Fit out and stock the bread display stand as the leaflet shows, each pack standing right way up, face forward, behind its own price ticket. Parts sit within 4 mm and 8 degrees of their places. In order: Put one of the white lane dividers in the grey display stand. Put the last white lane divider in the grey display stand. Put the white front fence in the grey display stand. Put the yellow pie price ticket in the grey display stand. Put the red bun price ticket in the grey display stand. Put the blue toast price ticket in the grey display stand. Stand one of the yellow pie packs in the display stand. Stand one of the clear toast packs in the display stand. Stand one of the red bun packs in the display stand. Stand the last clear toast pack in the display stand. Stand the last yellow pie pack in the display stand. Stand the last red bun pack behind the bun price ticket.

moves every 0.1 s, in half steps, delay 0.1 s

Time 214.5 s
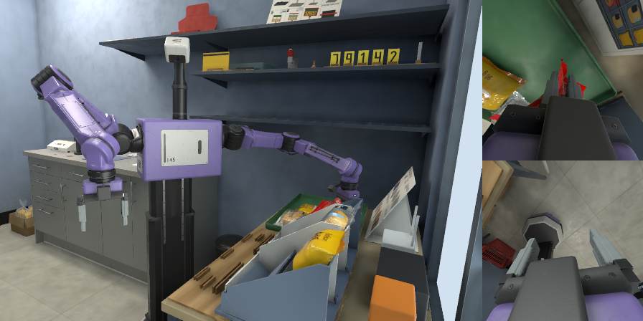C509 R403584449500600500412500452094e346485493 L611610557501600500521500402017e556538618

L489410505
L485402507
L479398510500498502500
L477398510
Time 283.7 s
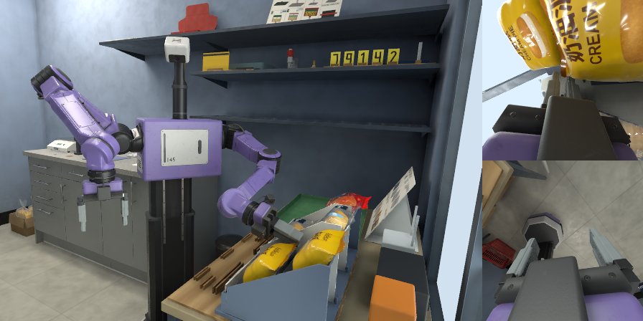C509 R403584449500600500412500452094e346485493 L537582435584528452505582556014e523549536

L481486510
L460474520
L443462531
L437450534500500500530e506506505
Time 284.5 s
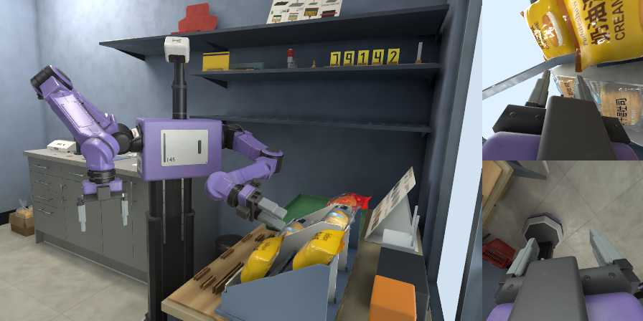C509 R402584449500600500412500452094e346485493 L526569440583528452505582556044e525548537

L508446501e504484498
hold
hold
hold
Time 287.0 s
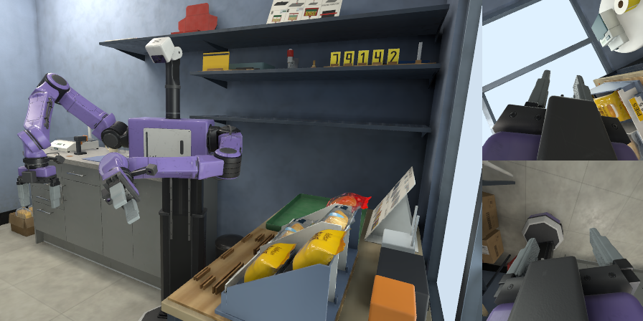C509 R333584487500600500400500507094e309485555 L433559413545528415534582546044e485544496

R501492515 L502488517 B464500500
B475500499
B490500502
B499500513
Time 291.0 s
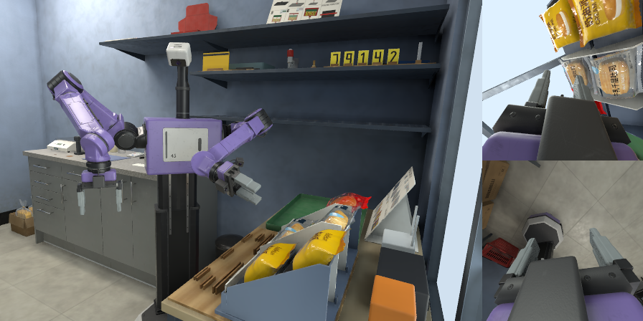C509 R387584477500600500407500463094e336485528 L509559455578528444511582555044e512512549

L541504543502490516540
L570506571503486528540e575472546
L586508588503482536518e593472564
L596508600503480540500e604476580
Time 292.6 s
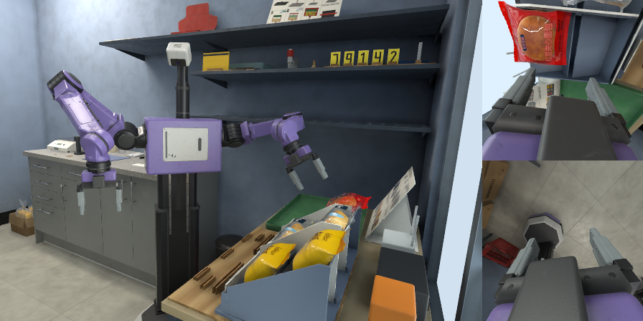C509 R387584477500600500407500463094e336485528 L564563512548585476430553548094e556513605

L590510608503478540500
L586516610505476538500
L580520612505474534500
L575528616505472532500
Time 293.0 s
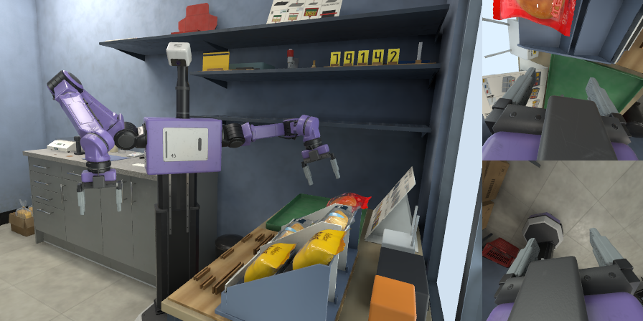C509 R387584477500600500407500463094e336485527 L578565530530594483414535538094e558520621

L569534621507472528500
L563542623507470524500
L557546625506470520500
L551552625506470518500
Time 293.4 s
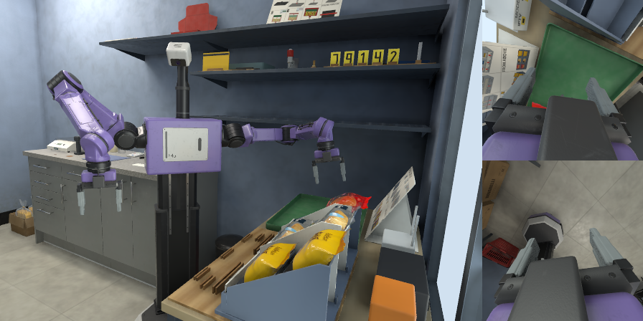C509 R387584477500600500407500463094e336485527 L589570549517598489405520525094e557529633

L547552627508470518500e475550561
L547554627508468516500
L547554627508468516500
L549552627508470514500
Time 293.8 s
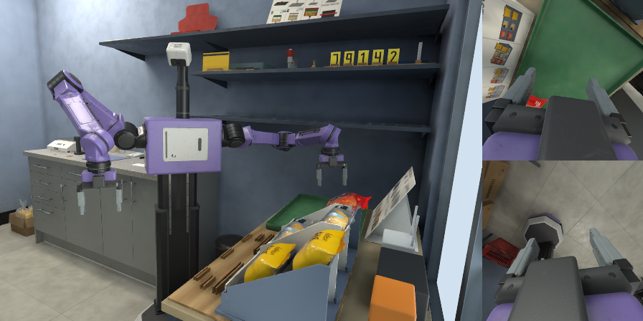C509 R387584477500600500407500463094e336485528 L597579569509599494401509509094e553539643

L549550625506472512500
L551548625506472510500
L553546625504474508500
L557544625504474506500
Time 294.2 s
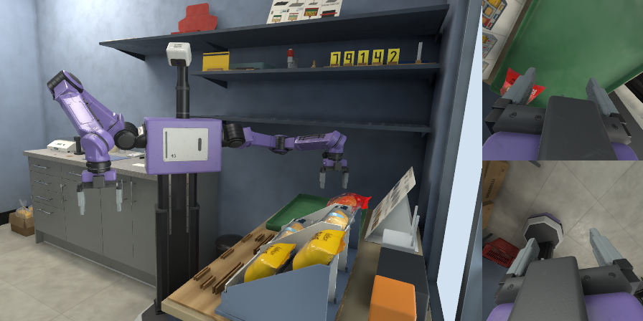C509 R387584477500600500407500463094e336485528 L606587589502600498400502492094e549544651

L559542625502476504500
L561538623502476502500
L561536623502478500500e488520508
L563536623502478498500e494520500
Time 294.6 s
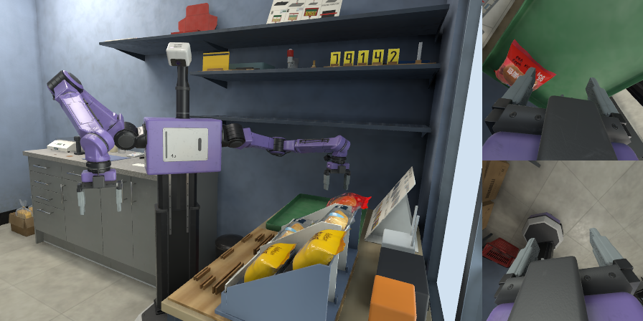C509 R387584477500600500407500463094e336485528 L616594609500600499402499479094e546548654

L563536621502480498500
L563536621502480498500
L561534617502480498500
L552528601502482498500
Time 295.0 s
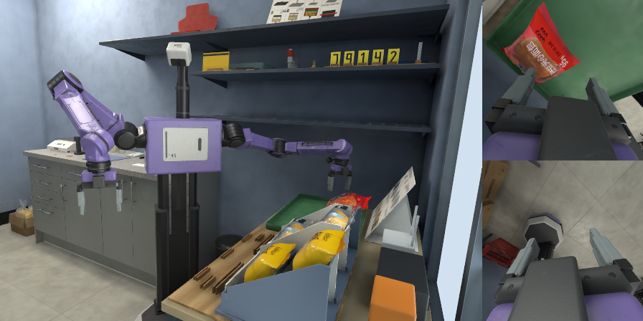C509 R387584477500600500407500463094e336485527 L626600629499600500405499468094e545550654

L542522579500486498500
L527512549
L515504526502496498500
hold
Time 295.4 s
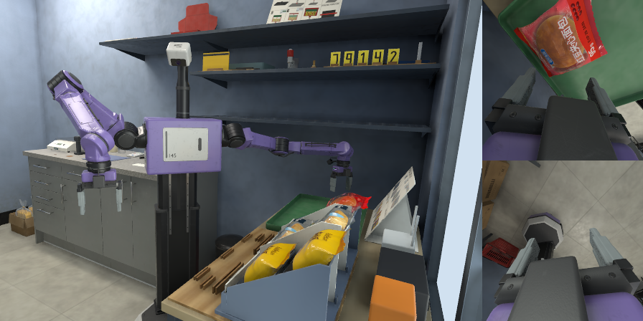C509 R387584477500600500407500463094e336485527 L632603641499600499408499461094e549547650

hold
hold
hold
L502520502
L504542504
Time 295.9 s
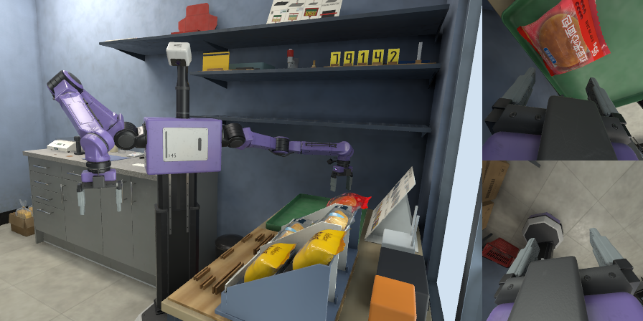C509 R387584477500600500407500463094e336485527 L633603642500600500408500460094e549546649

L504562506
L506570506e508514478
L502566504
L500556498
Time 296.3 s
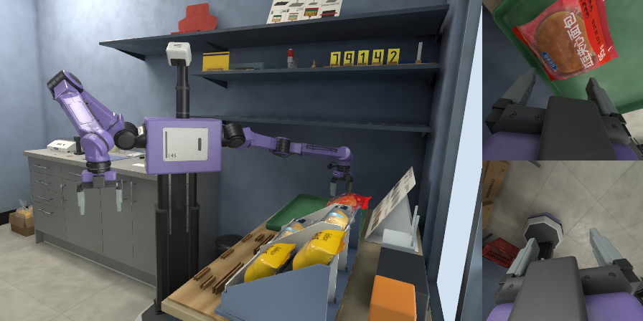C509 R387584477500600500407500463094e336485528 L633612643500600500408500460094e550547647

L494538488
L490522478
L487512474
L490506478
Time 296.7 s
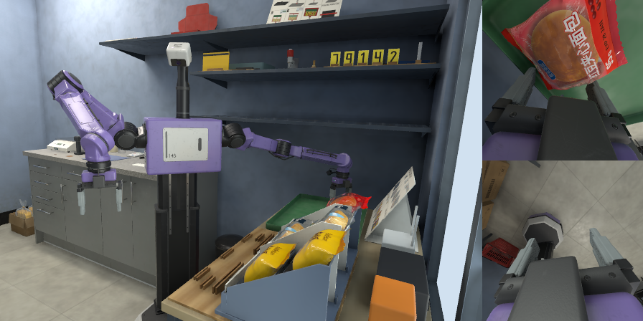C509 R387584477500600500407500463094e336485528 L633619641500600500408500460094e550550646

L496500492
L504496506
L506494510
L504496508
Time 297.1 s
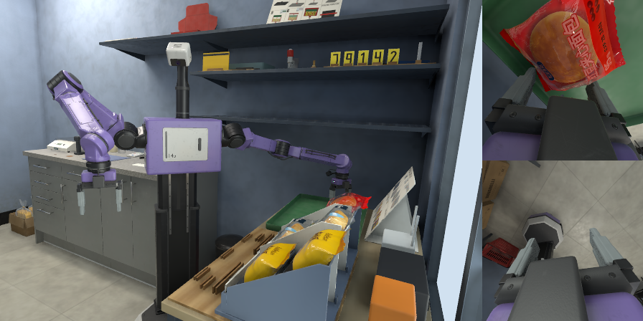C509 R387584477500600500407500463094e336485527 L632619639501600500408501460094e549550647

hold
hold
hold
L498510506
L496520510
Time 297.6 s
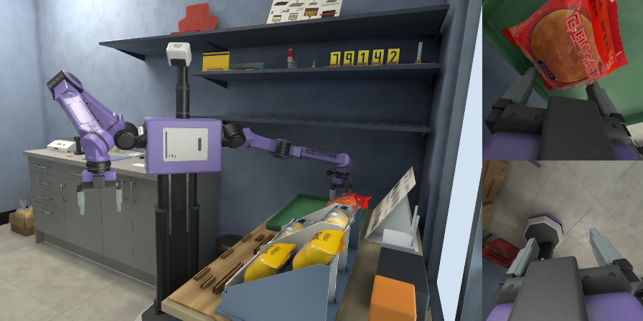C509 R387584477500600500407500463094e336485528 L632619640500600500408500460094e550550647

L496530510
L496534508
L498534504
L498532502
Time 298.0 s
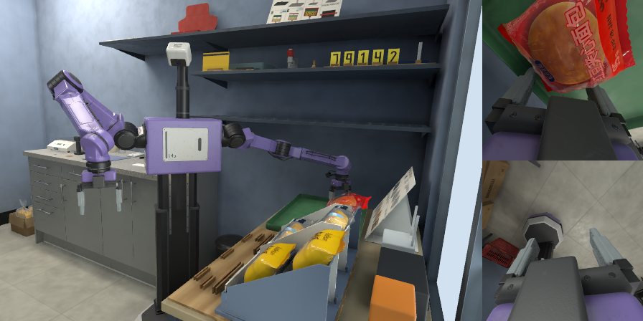C509 R387584477500600500407500463094e336485528 L632623642500600500408500460094e550551646

L500524500
hold
L498512500498500502460
L496512502498500504460
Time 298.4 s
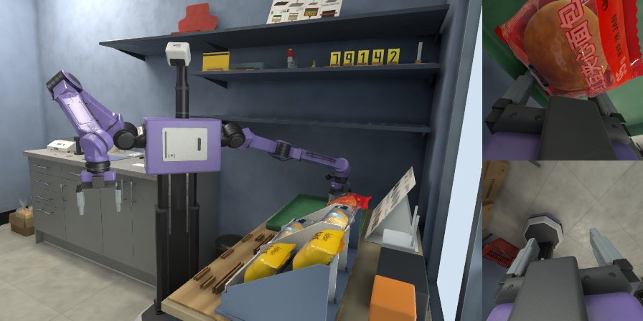C509 R386584477501600500407501463094e336485527 L632626642502600500408502460094e550551644

L496510502498500504460
L494510500500500504490
L494508500500500504490
L492508500500500504490
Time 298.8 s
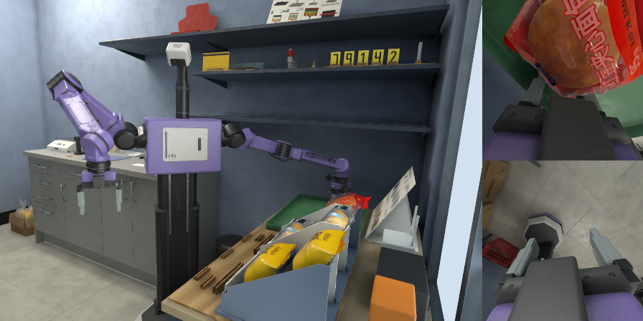C509 R387584477500600500407500463094e336485527 L633626642502600500408502460056e550551644

L494508500498500504490
L494508500498500504490
L494508500498500504490
L494508500500500504490
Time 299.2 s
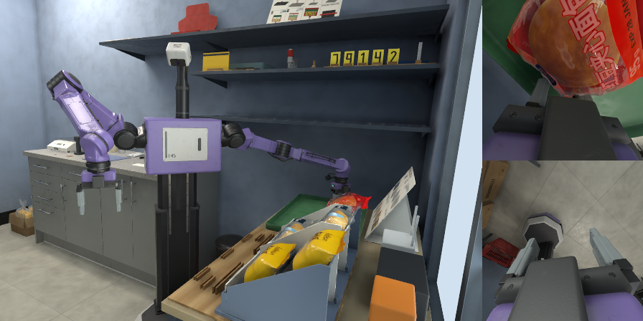C509 R387584477500600500407500463094e336485527 L633626642502600500408502460043e550551645

L494508498500500504490
L496510498500500504490
L496508498500500504490
L496508500500500502490
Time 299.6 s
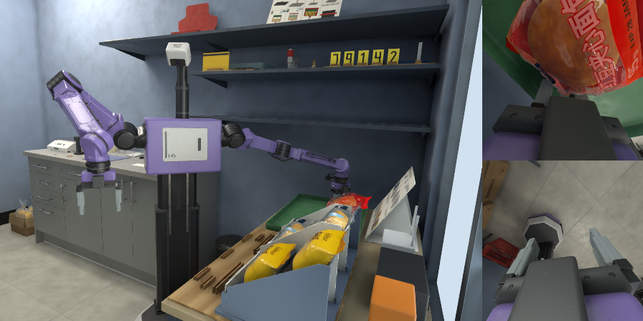C509 R386584477501600500407500463094e336485528 L632626642501600500408501460032e550551644

L496508500498500502490
L496508500498500502490
L496508500498500504490
L496510498500502504490
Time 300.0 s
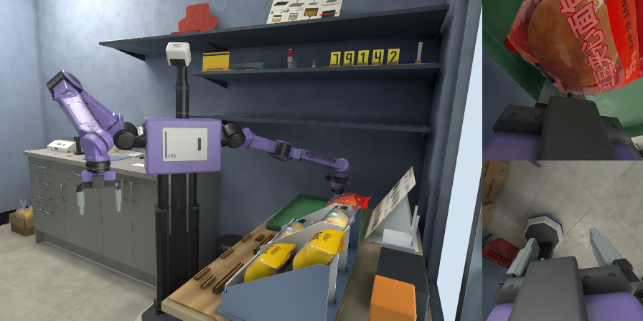C509 R386584477501600500407500463094e336485527 L632626642502600500409502460025e550551645

L496510498500502504490
L496510500500500504490
L496510500500500504490
hold
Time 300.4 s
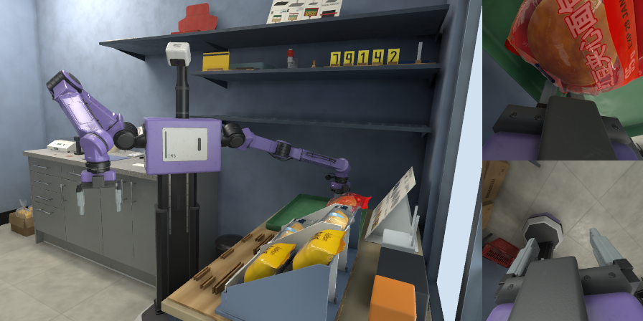C509 R386584477501600500407500463094e336485527 L632626642502600500408501460022e550551644

hold
hold
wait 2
L494506498
L494488496
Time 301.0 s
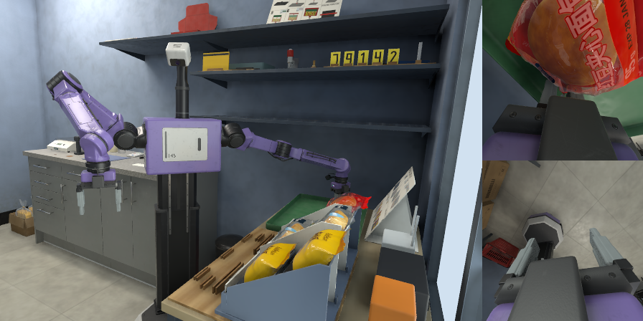C509 R386584477501600500407500463094e336485528 L632626642501600500408501460021e551551644

L492466494e489494524
L492444492e483492530
L490426490
L488416484500502500500
